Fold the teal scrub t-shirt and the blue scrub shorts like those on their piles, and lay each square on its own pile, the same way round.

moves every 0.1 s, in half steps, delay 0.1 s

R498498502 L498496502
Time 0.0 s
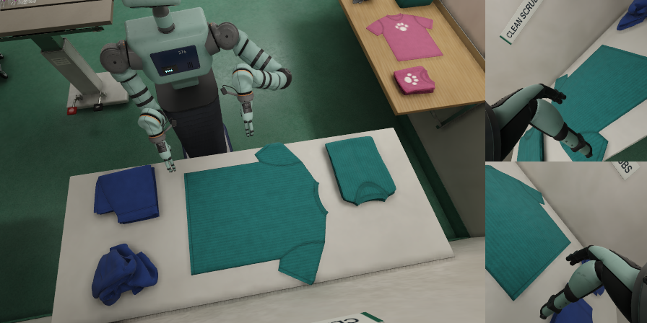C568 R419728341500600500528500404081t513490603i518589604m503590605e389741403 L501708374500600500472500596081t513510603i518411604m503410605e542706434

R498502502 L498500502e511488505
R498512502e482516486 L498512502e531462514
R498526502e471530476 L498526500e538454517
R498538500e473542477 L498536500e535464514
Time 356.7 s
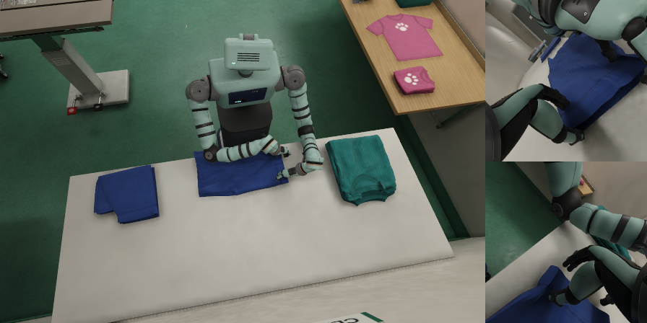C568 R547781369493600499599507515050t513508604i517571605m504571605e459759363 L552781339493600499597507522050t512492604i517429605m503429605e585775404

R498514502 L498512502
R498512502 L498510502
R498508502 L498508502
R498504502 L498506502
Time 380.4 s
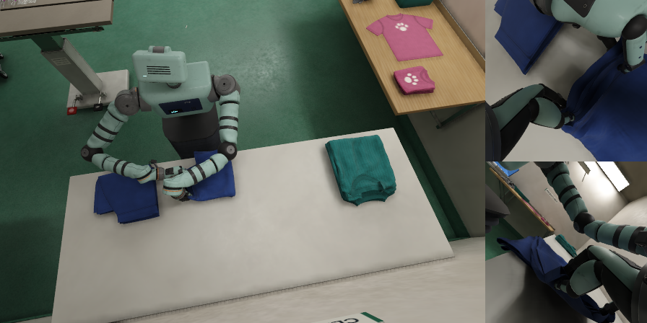C568 R425775342552585510584447512001t512527604i518540605m503541607e316748359 L433775312560579511576439524000t513462603i518450605m503453604e480736356

hold
hold
R500500502 L502500502
R500504502 L500504502
R498508502 L498508502
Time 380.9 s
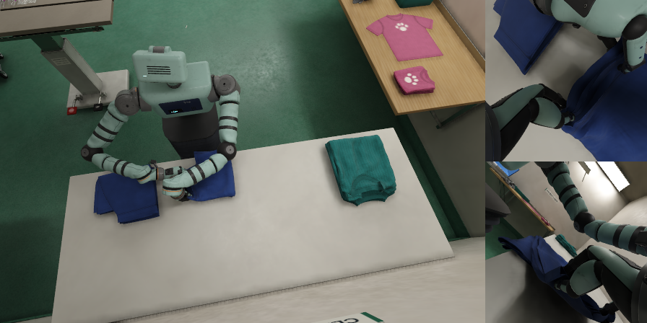C568 R425775342552585510584447512001t512527604i518540605m503541607e316748359 L433775312560579511576439524000t513462603i518450605m503453604e479736357

R498512502 L498512502
R498512502 L498512502
R498512502 L498510502
R498510502 L498508502
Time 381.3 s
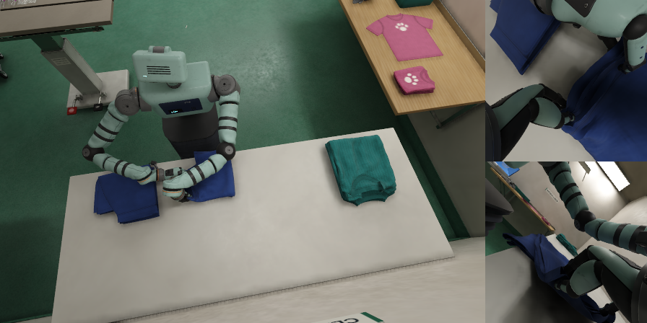C568 R424778341552585510584447512001t512527604i518540605m503541607e316750361 L432778311560579511575439524000t513462603i518450605m503453604e478738357

R498506502 L500506502
L500502502
hold
hold
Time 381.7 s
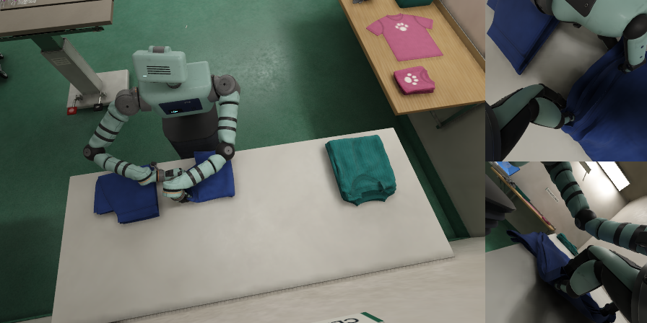C568 R423780341552585510584447512001t512527604i518540605m503541607e316752362 L431780311560579511576439524000t513462603i518450605m503453604e477739357

hold
R500498502t506537480i496476485m502486490 Lt505470480i499522489m501508496
Rt503521492i498492495m501498495 Lt502487493i499510496m501500499
Rt501501499i500511500m500512499 L500498502t500510500i500497500m500491501
R498496502t501493501i500517501m500516499 Lt499518501i500492500m500488501
Rt501490501i501517499m501515499 L500496504t499520501i500490501m500489502
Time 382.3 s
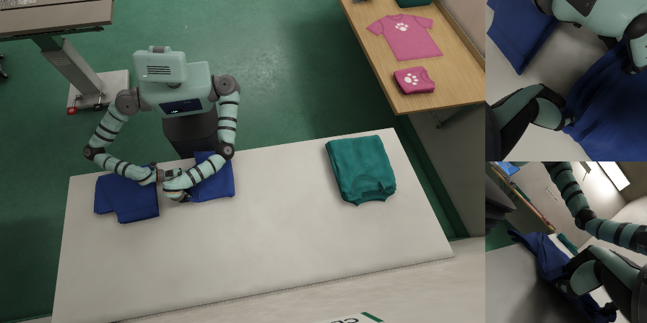C568 R423780341552585510584447512006t512528603i517547605m503548606e315752362 L431781311560579511576439524004t513465603i517449605m503448604e477739357

Rt501490501m501509499 Lt499514501m500494501
Rt500496500i500504500m500503500 Lt500505500i500498500m500499500
Rt500499500i500500501
Rt500501500m500499500 L502496502t500499500m500501500
R494496501m500499500 L492496501
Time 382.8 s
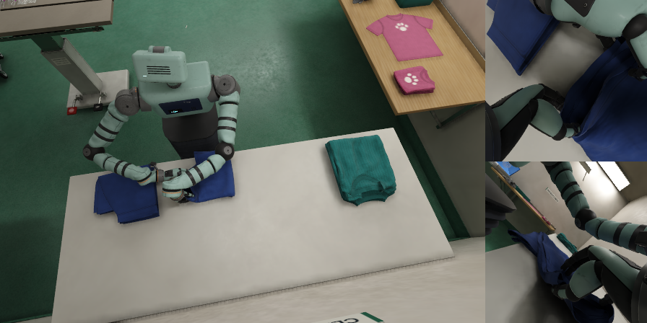C568 R423780341552585510584447512029t513519604i517560605m503560605e315752362 L431780311560579511576439524027t513481604i517441605m503441605e477739357

R484496500500500502500i500499500 L482496500500500502500t500499500
R476494497498500504500t500501500 L476492497500500504500t500494499i500503499m500501499
R472490497497500506500 L472488497499500506500t501489498i500506499m500503499
R474480499499500512500 L474480499496500514500t501489498i500507499
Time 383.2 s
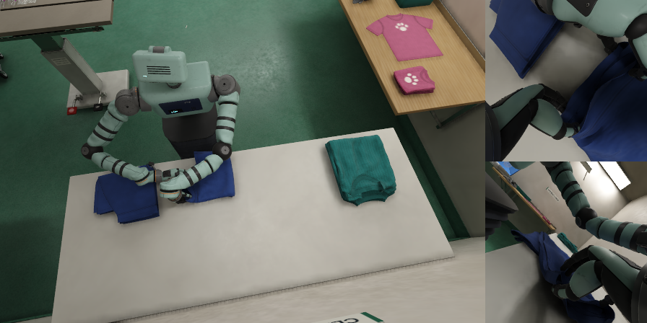C568 R419780340551586509585448512027t513519604i517559606m503559605e313750363 L427780310559580511576440524025t513479604i517442605m503442605e473738357

R478472501498500518500 L478470501495500522500t500504501i500497501m500499501
R486464502496500520500 L488462503495500526500
R493458505495500522500 L493456505495500526500
R499456510497500522500 L501456506495500524500
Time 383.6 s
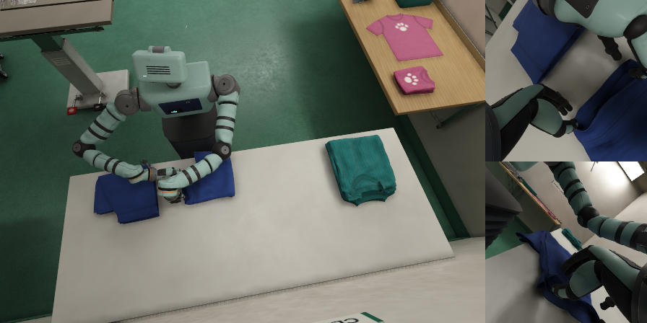C568 R413774340539592507591461513026t513520604i517559606m503559605e310737360 L421774310545589509585454525022t513477604i517442605m503442605e476737357

R503456510498500518500 L507458507495500522500
R509458511496498518500 L511458507497500522500t500501500
R514460514496498518500 L517458508498500520500
R518462514498500516500 L521462509496500518500
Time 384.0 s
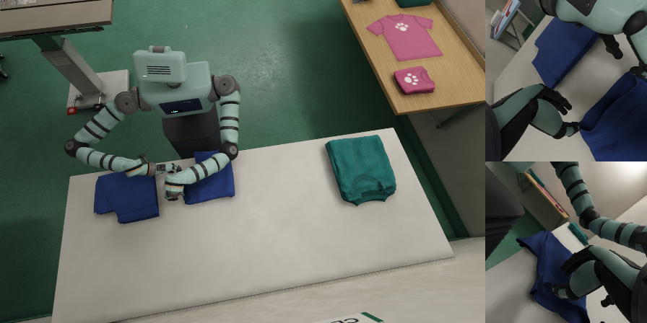C568 R414765342525597504596475515026t513520604i517559606m503559605e312726354 L422765310530595506592470526025t513479604i517441605m503442605e484738357

R520464515498500514500 L523466511498500516500e527514507
R520470515497500512500 L521472509498500514500e521512507
R517478512497500508500 L517480508499500510500
R509488507500500504500 L509488507
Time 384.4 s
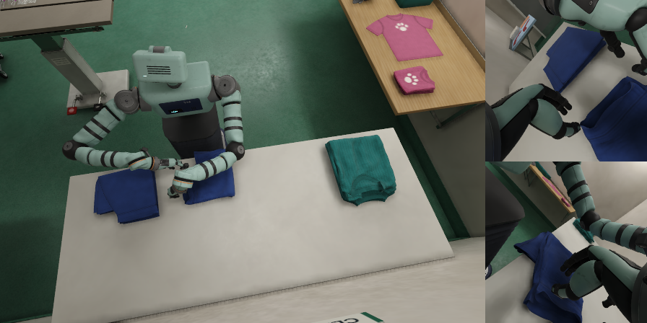C568 R418758344515599502598485515026t513520604i517559606m503559605e317721349 L426759312518598503594481527026t513480604i517441605m503442605e491740359

L504494502
hold
hold
hold
